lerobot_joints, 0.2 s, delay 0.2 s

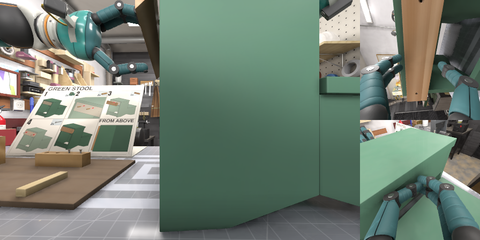R joints 94 48 -36 87 -75 64 -106, 553 25 1244, 22 86 -47, 97 -25 0, 0, tips 0 -2 142, 12 3 146, -12 1 146. L joints -3 94 33 120 -19 33 123, 430 233 1233, 49 -86 -10, -5 8 -100, 74, tips 0 47 146, 12 -44 147, -12 -44 147. Torso joints 461. Base. Head 25 0. Camera 189 37 1080, 91 42 0, 42 -91 0
{"right_j1.pos": 94.2, "right_j2.pos": 48.2, "right_j3.pos": -36.4, "right_j4.pos": 86.6, "right_j5.pos": -74.5, "right_j6.pos": 64.4, "right_j7.pos": -106.4, "right_grip.pos": 0, "right_thumb_x.pos": 0.0, "right_thumb_y.pos": -1.7, "right_thumb_z.pos": 141.7, "right_index_x.pos": 11.5, "right_index_y.pos": 2.8, "right_index_z.pos": 146.3, "right_middle_x.pos": -11.5, "right_middle_y.pos": 1.0, "right_middle_z.pos": 145.5, "left_j1.pos": -3.2, "left_j2.pos": 93.7, "left_j3.pos": 33.5, "left_j4.pos": 119.8, "left_j5.pos": -19.1, "left_j6.pos": 33.5, "left_j7.pos": 122.8, "left_grip.pos": 59, "left_thumb_x.pos": 0.0, "left_thumb_y.pos": 46.8, "left_thumb_z.pos": 145.6, "left_index_x.pos": 11.5, "left_index_y.pos": -44.4, "left_index_z.pos": 146.8, "left_middle_x.pos": -11.5, "left_middle_y.pos": -44.5, "left_middle_z.pos": 146.8, "t1.pos": 460.6, "forward.pos": 0.0, "left.pos": 0.0, "turn_left.pos": 0.0, "pan.pos": 25.1, "tilt.pos": 0.0}

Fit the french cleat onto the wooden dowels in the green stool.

{"right_j1.pos": 94.7, "right_j2.pos": 47.8, "right_j3.pos": -36.9, "right_j4.pos": 87.0, "right_j5.pos": -75.0, "right_j6.pos": 64.1, "right_j7.pos": -105.6, "right_grip.pos": 0, "right_thumb_x.pos": 0.0, "right_thumb_y.pos": -4.9, "right_thumb_z.pos": 143.3, "right_index_x.pos": 11.5, "right_index_y.pos": -1.5, "right_index_z.pos": 144.6, "right_middle_x.pos": -11.5, "right_middle_y.pos": -0.1, "right_middle_z.pos": 144.8, "left_j1.pos": 0.1, "left_j2.pos": 86.6, "left_j3.pos": 27.1, "left_j4.pos": 120.8, "left_j5.pos": -17.8, "left_j6.pos": 33.7, "left_j7.pos": 115.6, "left_grip.pos": 61, "left_thumb_x.pos": 0.0, "left_thumb_y.pos": 47.2, "left_thumb_z.pos": 145.6, "left_index_x.pos": 11.5, "left_index_y.pos": -46.5, "left_index_z.pos": 146.7, "left_middle_x.pos": -11.5, "left_middle_y.pos": -46.6, "left_middle_z.pos": 146.7, "t1.pos": 460.6, "forward.pos": 0.0, "left.pos": 0.0, "turn_left.pos": 0.0, "pan.pos": 25.0, "tilt.pos": 0.1}
